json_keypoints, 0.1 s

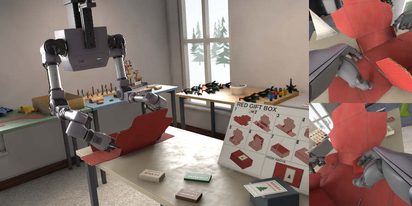R 520 -131 823, -25 80 -55, 97 20 -14, 45, tips 15 17 125, 23 76 125, 5 76 125, -11 40 66, -27 38 59. L 487 135 779, -6 -47 -88, -97 25 -7, 80, tips 19 2 124, 25 -91 126, 5 -95 125, -12 -42 59, -27 -39 53. Base. Camera 1822 -835 1366, -78 58 -23, 61 79 -9
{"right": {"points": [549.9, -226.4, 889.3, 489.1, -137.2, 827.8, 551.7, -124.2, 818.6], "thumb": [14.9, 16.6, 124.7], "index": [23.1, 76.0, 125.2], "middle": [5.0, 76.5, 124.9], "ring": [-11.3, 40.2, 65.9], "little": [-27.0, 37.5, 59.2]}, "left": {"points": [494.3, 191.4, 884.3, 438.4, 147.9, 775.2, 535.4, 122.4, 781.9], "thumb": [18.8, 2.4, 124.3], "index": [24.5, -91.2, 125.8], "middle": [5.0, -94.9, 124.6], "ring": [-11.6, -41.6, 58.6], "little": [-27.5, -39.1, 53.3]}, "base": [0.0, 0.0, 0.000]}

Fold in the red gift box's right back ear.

{"right": {"points": [563.0, -199.3, 872.4, 502.2, -109.5, 811.6, 565.3, -96.5, 802.6], "thumb": [15.0, 16.0, 124.2], "index": [23.1, 76.6, 124.9], "middle": [5.0, 76.8, 125.1], "ring": [-11.4, 40.0, 66.1], "little": [-27.0, 37.5, 59.1]}, "left": {"points": [491.1, 190.0, 875.5, 441.8, 144.5, 767.1, 525.0, 122.7, 772.7], "thumb": [14.8, -1.8, 124.8], "index": [24.5, -92.4, 125.8], "middle": [5.0, -93.0, 125.1], "ring": [-11.6, -40.5, 61.2], "little": [-27.4, -38.6, 54.8]}}
